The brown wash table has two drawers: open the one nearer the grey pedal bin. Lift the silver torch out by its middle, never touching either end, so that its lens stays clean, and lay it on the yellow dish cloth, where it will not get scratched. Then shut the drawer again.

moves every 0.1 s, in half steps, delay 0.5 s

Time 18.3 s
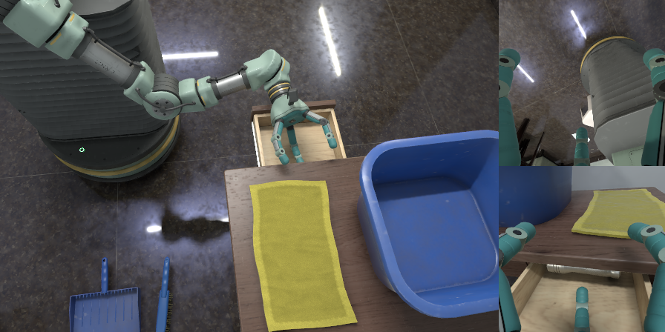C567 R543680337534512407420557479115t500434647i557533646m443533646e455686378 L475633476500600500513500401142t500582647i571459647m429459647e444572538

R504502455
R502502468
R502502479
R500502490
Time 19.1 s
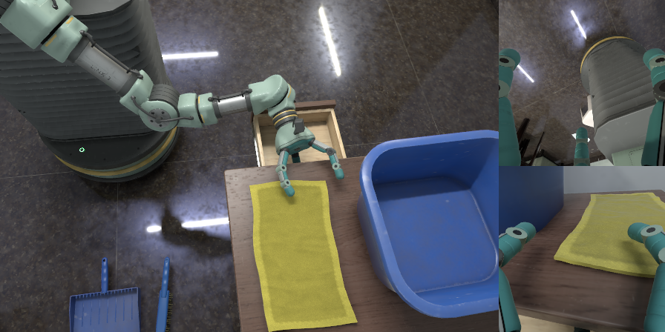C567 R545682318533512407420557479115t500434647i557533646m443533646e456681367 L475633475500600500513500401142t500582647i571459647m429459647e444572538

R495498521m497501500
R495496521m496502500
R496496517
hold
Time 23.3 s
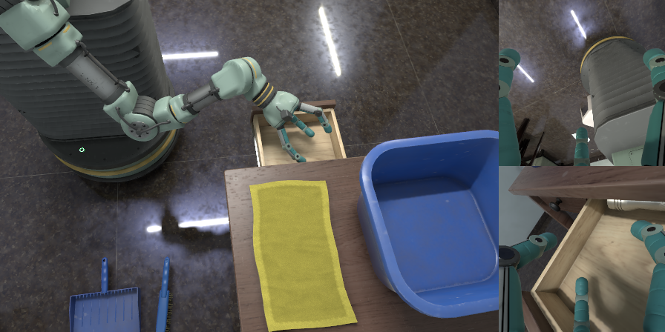C567 R551690355579543457446582482088t500461650i561535648m460523649e442694367 L475633475500600500513500401142t500582647i571459647m429459647e444572538

Rt500504499m515491497
Rt500501499m512493497
hold
hold
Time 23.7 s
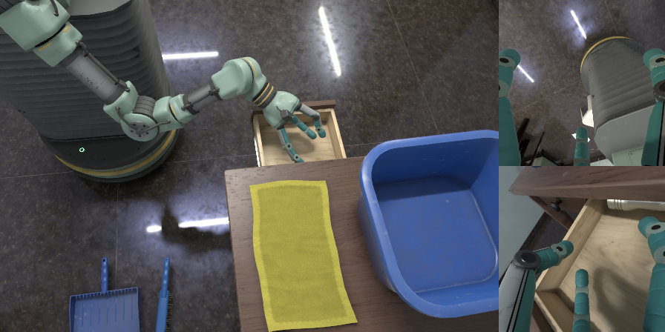C567 R551690355579543457446582482065t500486648i569539647m475514650e442694367 L475633475500600500513500401142t500582647i571459647m429459647e444572538

R500502493498498499500
R502508482495496497500
R504518466488494492500
R505526453483492489500
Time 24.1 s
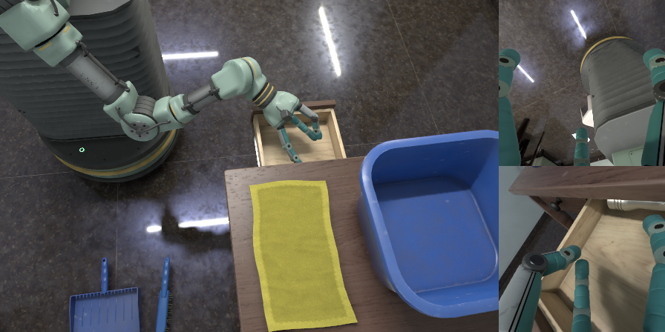C567 R551690355579543457446582482053t500490647i571541647m490506647e442694367 L475633475500600500513500401142t500582647i571459647m429459647e444572538

R507528447481490489500
R508526445482490490500
R507518451487494494500
R504510455
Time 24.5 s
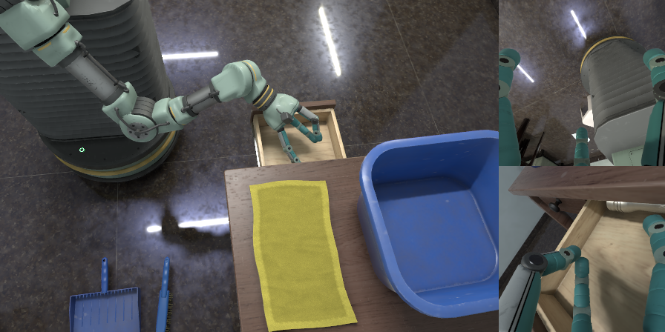C567 R552691353581541458448583480052t500490646i571541647m492505647e440694366 L475633475500600500513500401142t500582647i571459647m429459647e444572538

R503504463
R502502472501500498500
R502498482504502498500
R502498487508504498500
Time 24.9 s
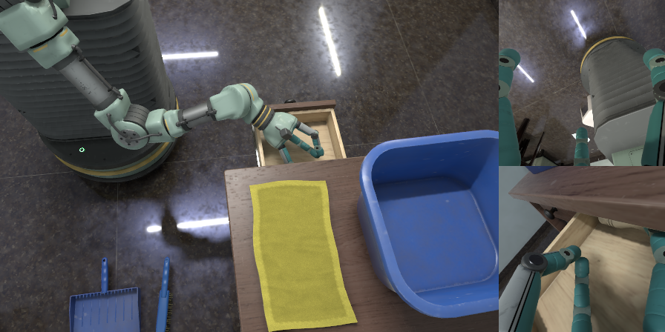C567 R554696343585532458453583468052t500490646i571541647m492505647e436695361 L475633475500600500513500401142t500582647i571459647m429459647e444572538

R503496492510504500500
R502496497510504500500
hold
Ri500501500
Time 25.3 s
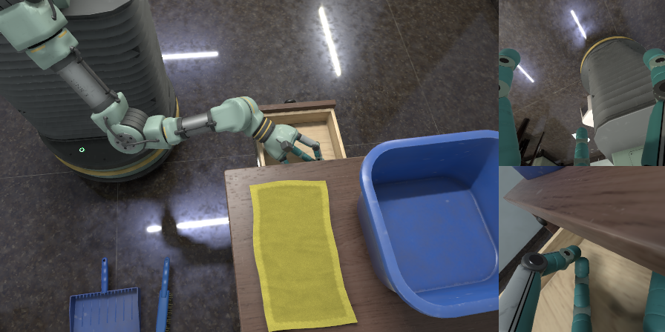C567 R554698338585531458454583468052t500490646i571541647m492505647e435694358 L475633475500600500513500401142t500582647i571459647m429459647e444572538

Ri500502500
hold
Ri499503500
Ri498503500
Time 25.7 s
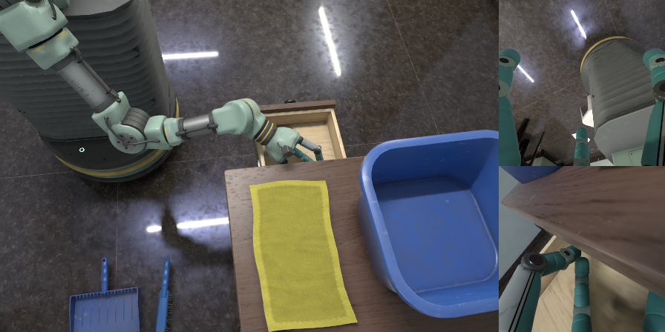C567 R555697337585533458454585474052t500490646i571540647m492505647e437694359 L475633475500600500513500401142t500582647i571459647m429459647e444572538

Ri497503499
R499498502i496503499
R497500505503500499500
R496502509i497502500
R496500517506500502500i498502501
R494500523507500504500i497501503
R494498527508498506500i492500504
R493498529508498506500i491500505
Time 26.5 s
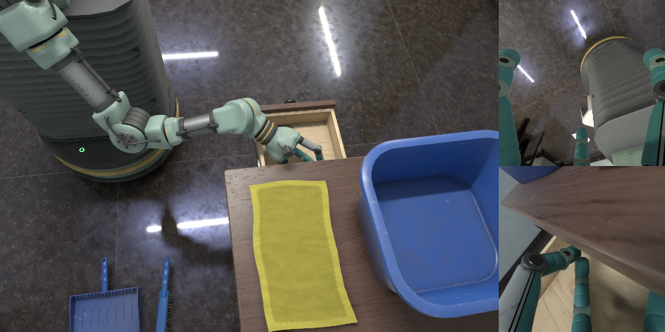C567 R555697337584533458454585474052t500490646i570541646m492505647e437694359 L475633475500600500513500401142t500582647i571459647m429459647e444572538

R494498523508498503500i488501504
R497498519506498502500i488503503
Ri492507500
Ri498511496
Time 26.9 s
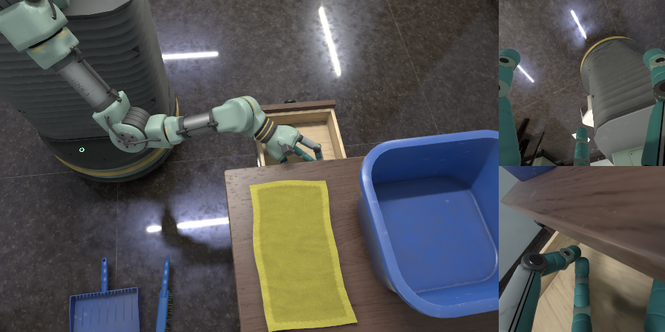C567 R555698339584535459453585475053t500490646i574541646m492505647e437694359 L475633475500600500513500401142t500582647i571459647m429459647e444572538

Ri502514494
Ri502513493
Ri502511494
Ri499505498
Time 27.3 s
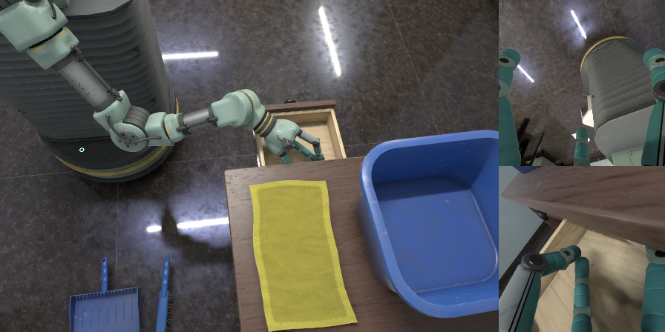C567 R554697342584538461451584477050t500490646i569538649m492505647e437694359 L475633475500600500513500401142t500582647i571459647m429459647e444572538

Ri496498503
R496498502i494493506
R497496505507504500500i494494506
R500492510513506499500
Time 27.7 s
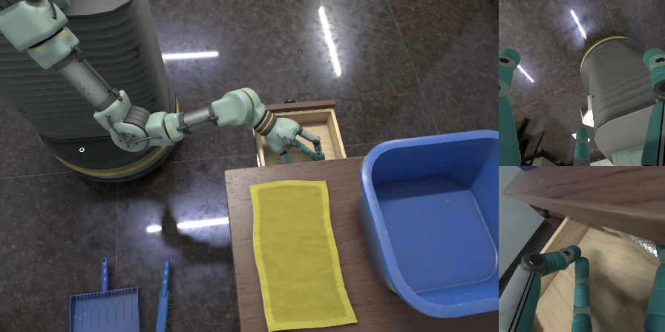C567 R554697343584538461451584477055t500490646i573547643m492505647e437694359 L475633475500600500513500401142t500582647i571459647m429459647e444572538

R504484515522510500500i495497503
R505480521527514499500i495497503
R504478522532516500500i495497503
R503478524532516500500i495497503e532486524
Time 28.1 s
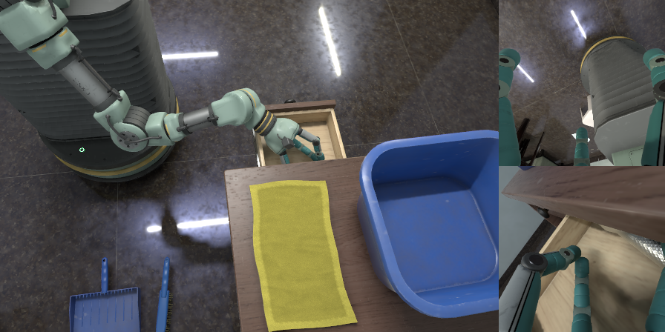C567 R554698343584539461451584478055t500490646i574545644m492505647e437694360 L475633475500600500513500401142t500582647i571459647m429459647e444572538

R503480521528514502500
R502482518522510500500
R502488511513508499500
R499492504506504499500
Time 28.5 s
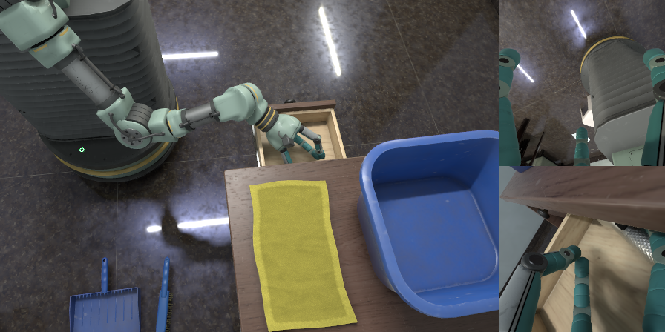C567 R554696346581543461450586491051t500490646i571540647m492505647e441693364 L475633475500600500513500401142t500582647i571459647m429459647e444572538

hold
hold
hold
hold
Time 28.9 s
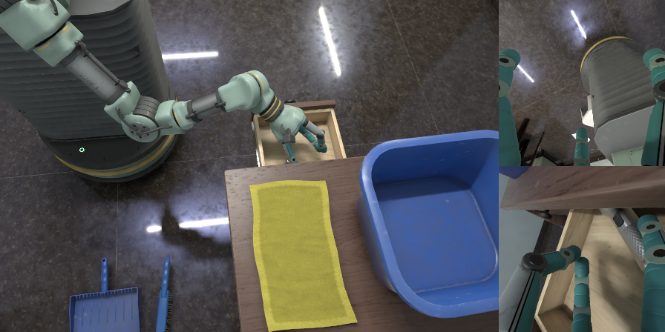C567 R555694349578550462449586508049t500490646i568537650m492505647e445691366 L475633475500600500513500401142t500582647i571459647m429459647e444572538

R501498503
R504498505
R508498510
R512496515
R512494515503502499500
R510490514506504499500
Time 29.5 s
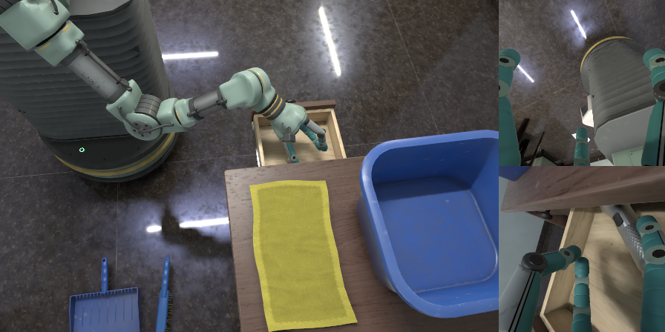C567 R555693349578550462450586510048t500490646i567537650m492505647e445691367 L475633475500600500513500401142t500582647i571459647m429459647e444572538

R502478508511512495500
R494462505516520494500
R485448504523528491500
R480440501527532489500
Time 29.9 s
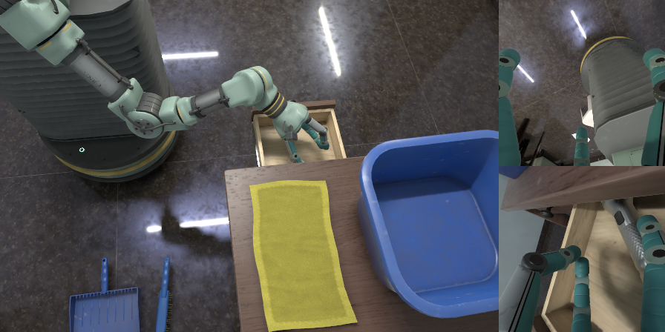C567 R557693351577550462450586511049t500490646i567537650m492505647e447690368 L475633475500600500513500401142t500582647i571459647m429459647e444572538

R479448498529534489500
R484456499529534489500
R491472499529534489500
R496482499528534490500
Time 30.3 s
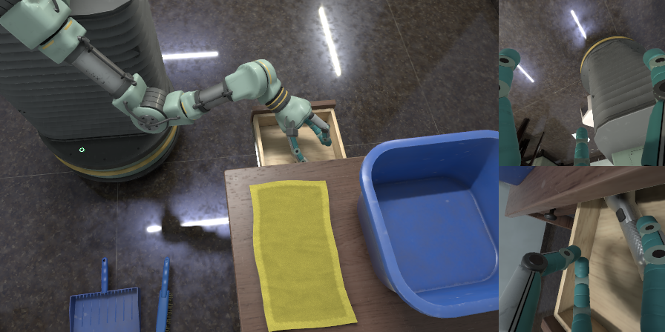C567 R557689352575551459454586522048t500490646i567537650m492505647e450689372 L475633475500600500513500401142t500582647i571459647m429459647e444572538

R497492501528536490500
R497494501528536490500
R497494501529536489500
R498494499528534487500
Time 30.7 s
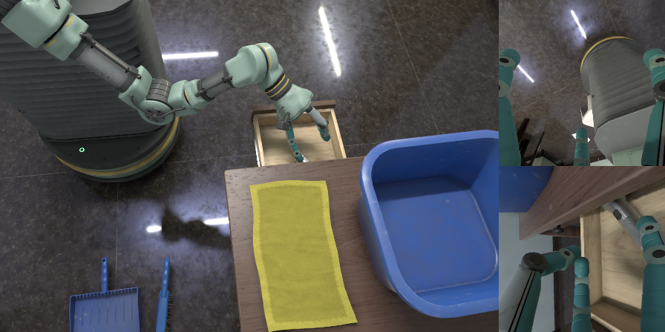C567 R554681352570554453466582545048t500490646i567537650m492505647e454687377 L475633475500600500513500401142t500582647i571459647m429459647e444572538

R498494499528534487500
R500494500528534490500e524474521
R500494500528536490500
R500494500529536489500
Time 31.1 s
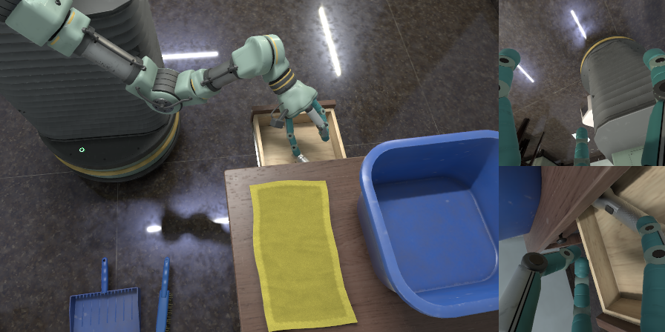C567 R554681352563559449483574565048t500490646i567537650m492505647e458684384 L475633475500600500513500401142t500582647i571459647m429459647e444572538

R498498499529534489500
R497498498529534489500
R497502498528534490500
R498504499529534489500
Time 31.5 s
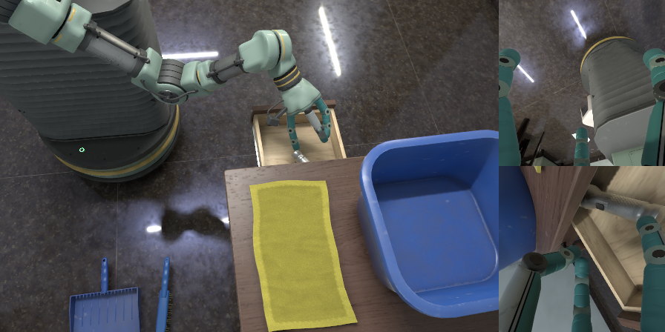C567 R554680351556564447502563578048t500490646i567537650m492505647e461680388 L475633475500600500513500401142t500582647i571459647m429459647e444572538

R499504497529534489500
R498504496529534489500
R498504496528536490500
R497506498528536490500
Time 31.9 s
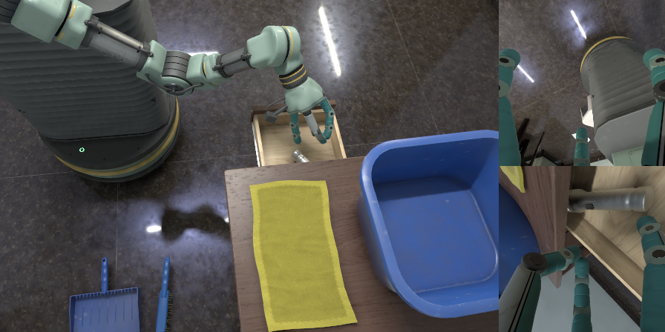C567 R554681351550569448523547585048t500490646i567537650m492505647e465676391 L475633475500600500513500401142t500582647i571459647m429459647e444572538

R498504499529534489500
R497504498529534489500
R498504496529534489500
R498504496528534490500
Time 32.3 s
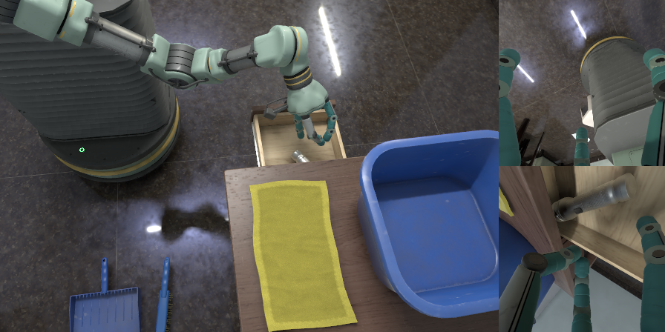C567 R554683350544575451543530585048t500490646i567537650m492505647e467672393 L475633475500600500513500401142t500582647i571459647m429459647e444572538

R498504496527534489500e511480491
R497502498527532489500
R497502498520526492500
R498500499516518494500
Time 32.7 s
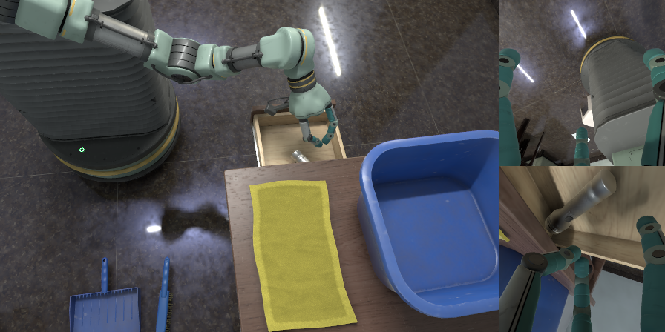C567 R553684350540580456561513578048t500490646i567537650m492505647e470669394 L475633475500600500513500401142t500582647i571459647m429459647e444572538

hold
hold
hold
hold
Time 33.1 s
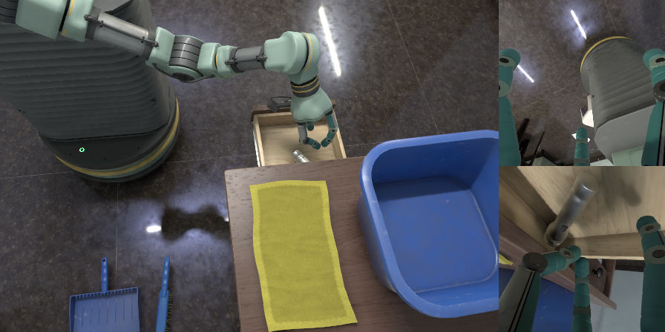C567 R553686350537585461575497566048t500490646i567537650m492505647e471666393 L475633475500600500513500401142t500582647i571459647m429459647e444572538

Rt500486499i501502498m502499500
Rt500484501i485493504
Rt500482501i478488505
Rt500478501i478487504
Rt500478501i478487502
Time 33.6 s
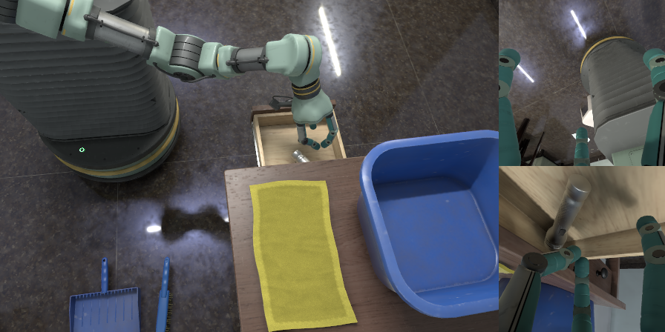C567 R553686349536586463578494562048t500490646i567537650m492505647e472665392 L475633475500600500513500401142t500582647i571459647m429459647e444572538

Rt500478499i478487499
Ri478487498
Ri479488496
Ri479488494
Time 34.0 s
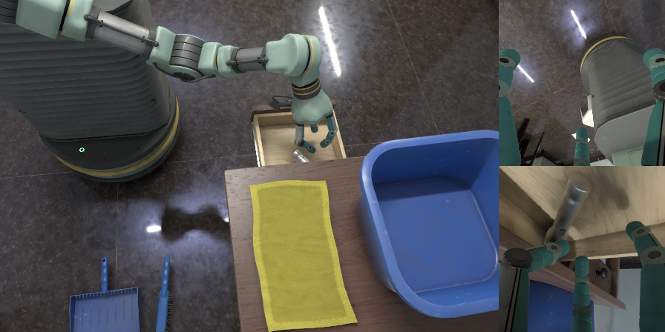C567 R553686349536586463578494562047t500469647i549528654m493504647e472665392 L475633475500600500513500401142t500582647i571459647m429459647e444572538

Ri483490494
hold
hold
R496504499i498499499
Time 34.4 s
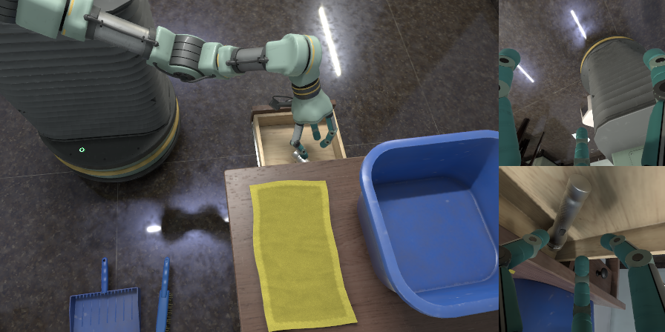C567 R553686349536586463578494562042t500448647i524514653m493504647e472665392 L475633475500600500513500401142t500582647i571459647m429459647e444572538

R495514497
R494532491498498499500
R496542485497498498500
R500550478
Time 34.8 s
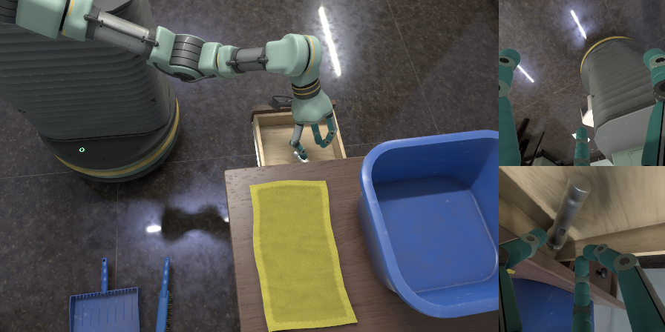C567 R553686349536586463578494562030t500448646i508504647m493504647e472665392 L475633475500600500513500401142t500582647i571459647m429459647e444572538

R507548476
R511544473
R514540473
R507532476
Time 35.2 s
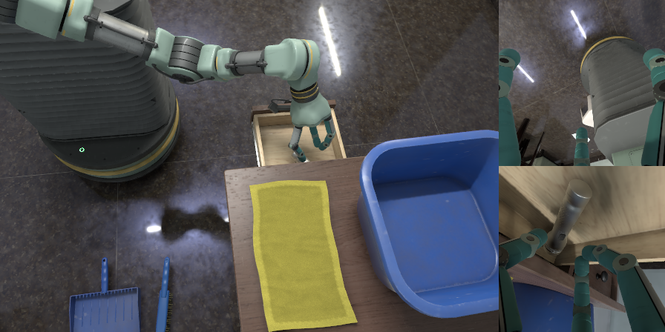C567 R553691348537585463577494563030t500448646i508504647m493504647e470668392 L475633475500600500513500401142t500582647i571459647m429459647e444572538

R503524481
R496514488
R496508492
R495502497
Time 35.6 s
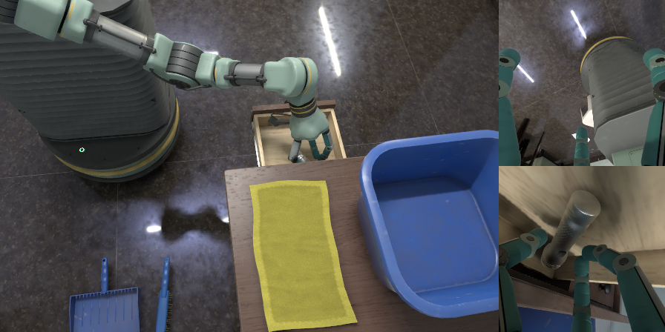C567 R555699344537585462577494563030t500448646i508504647m493504647e470669389 L475633475500600500513500401142t500582647i571459647m429459647e444572538

hold
hold
Rm500500499
Rm500499498
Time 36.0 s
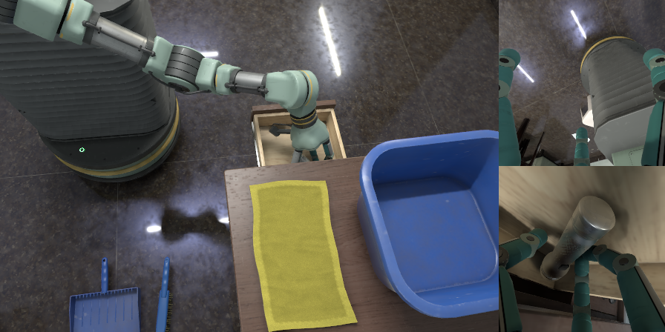C567 R555703341537585462577494563030t500448646i508504647m493504647e469669387 L475633475500600500513500401142t500582647i571459647m429459647e444572538

hold
Rm500499499
Rm500500501
Rt500516501
Rt500507504
Rt500512502
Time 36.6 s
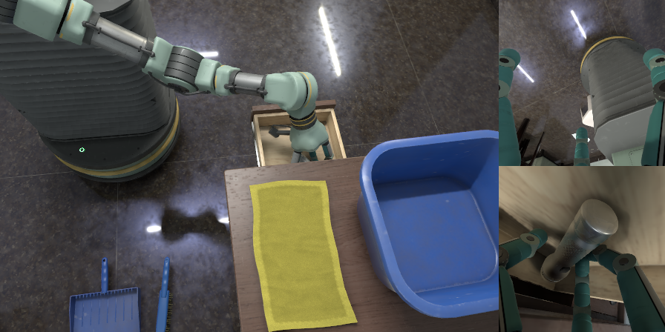C567 R555703341537585462577494563030t500448646i508504647m493504646e469669387 L475633475500600500513500401142t500582647i571459647m429459647e444572538

Rt500514501
Rt500518499
Rt500517498
Rt500517497m501498499
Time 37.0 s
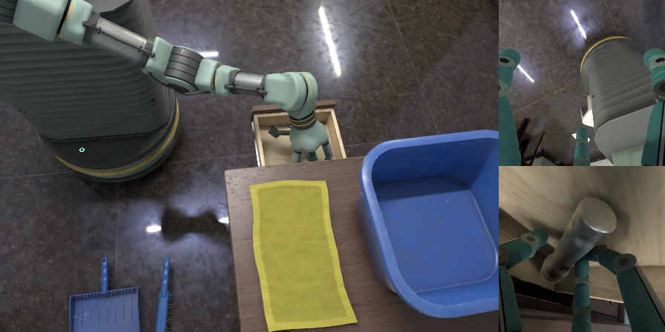C567 R555703341537585462577494563026t500455647i508504647m492504647e469669387 L475633475500600500513500401142t500582647i571459647m429459647e444572538

Rt500517497i499497499m502494498
Rt500517496i499494498m503489496
Rt500518495i498491497m505485494
Ri498488496m507484493
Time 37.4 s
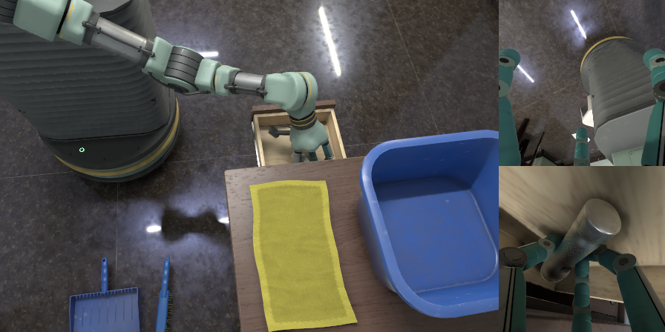C567 R555703341537585462577494563018t500468650i507505647m492506647e469669387 L475633475500600500513500401142t500582647i571459647m429459647e444572538

Ri497486495m507484493
hold
hold
Ri498499499m499495499
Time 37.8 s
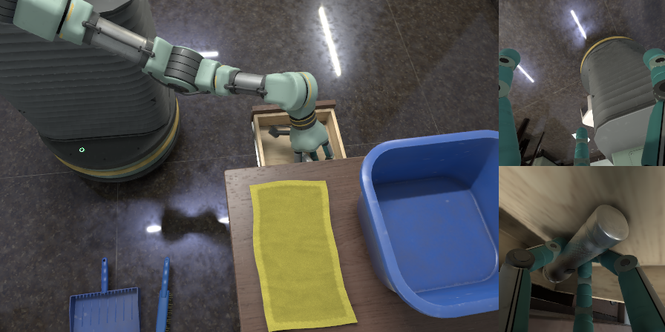C567 R555703341537585462577494563018t500472650i507507647m492509648e469669387 L475633475500600500513500401142t500582647i571459647m429459647e444572538

Ri497498499m498491499
R496498499i495496498m498488498
Ri495492497m502486497
Ri495487495m506484494
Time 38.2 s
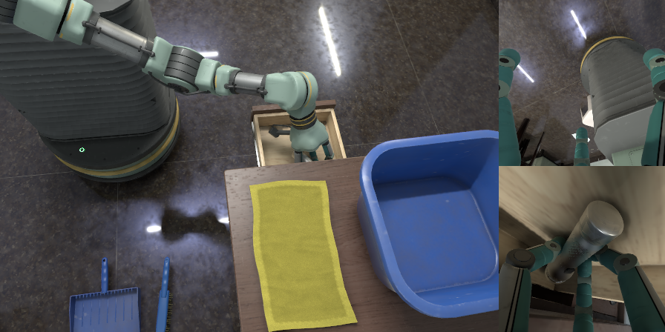C567 R555703341537585462577494563017t500471651i508505647m494508647e469669387 L475633476500600500513500401142t500582647i571459647m429459647e444572538

Ri496485494m507484493
hold
hold
R496494502497500498500
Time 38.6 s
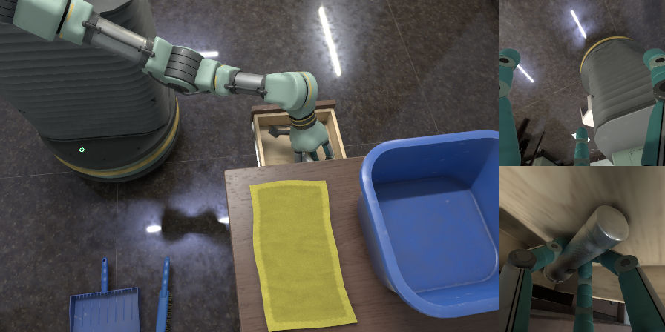C567 R555703341537585462577494563018t500473650i507508648m491510648e469669387 L475633475500600500513500401142t500582647i571459647m429459647e444572538

R492490504496498495500
R485484514495494494500
R480474525497490498500
R471468539501484503500e487520513
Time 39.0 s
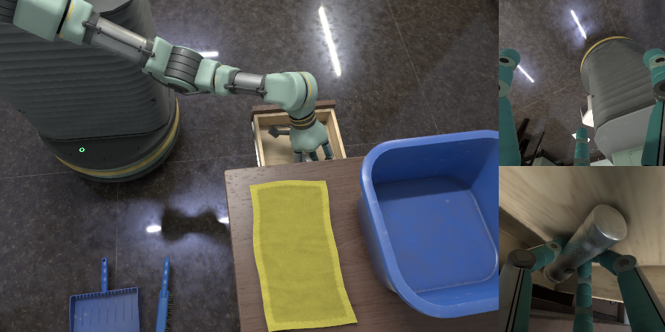C567 R555703341537585462577494563017t500472651i507506647m492508647e469670387 L475633476500600500513500401142t500582647i571459647m429459647e444572538

R466466547506478509500
R460466552513472516500
R459468557516470518500
R457460556515472517500
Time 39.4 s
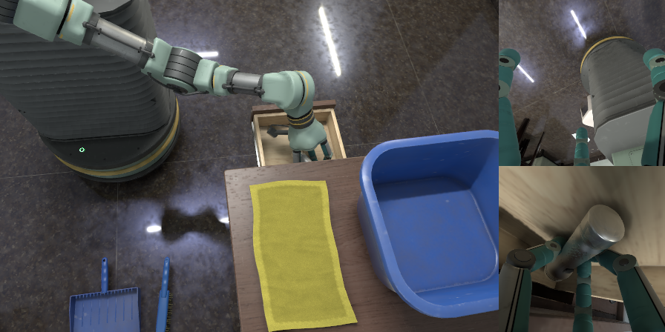C567 R554703342540583461576494565016t500471651i507505647m492508647e467673390 L475633475500600500513500401142t500582647i571459647m429459647e444572538

R457452553509476511500
R457438546500482500500
R458426537491490489500
R460416526480498479500e482526519
